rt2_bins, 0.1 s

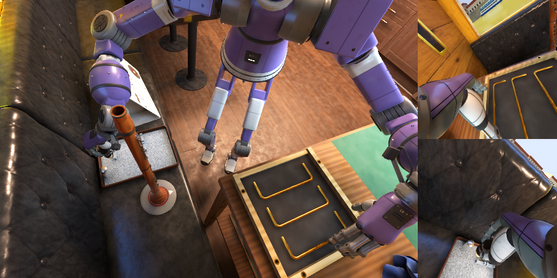R 452 -422 238, -7 2 -100, 43 -90 -5, 16, tips 15 30 124, 25 60 126, 6 62 125, -10 42 56. L 501 340 446, -1 1 -100, -88 48 1, 96, tips 15 12 123, 21 -106 124, 4 -106 125, -13 -107 122. Base. Camera 679 -9 936, -51 -7 -86, -29 95 9

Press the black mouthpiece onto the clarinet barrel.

0 132 133 146 131 128 143 252 128 128 128 128 128 128 128 128 128 128 128 128 128 128 128 128 128 128 0 128 128 128 128 128 128 128 128 128 128 128 128 128 128 128
